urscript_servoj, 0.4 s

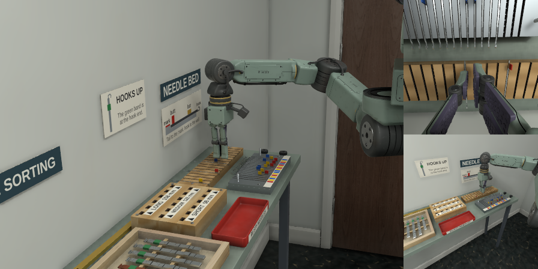R joints 63 104 -80 106 -73 95 -134, 690 -65 66, -1 1 -100, 2 100 1, 8. Torso joints 578. Base. Camera 220 1232 523, 37 -89 -28, -93 -37 -3
servoj([1.1009, 1.8147, -1.4028, 1.8490, -1.2768, 1.6620, -2.3412])
rq_move(238)
set_torso([0.578])
set_base([0.000, 0.000, 0.0000])

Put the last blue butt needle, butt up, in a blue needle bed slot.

servoj([1.0578, 1.7925, -1.4451, 1.7581, -1.3266, 1.6485, -2.3994])
rq_move(236)
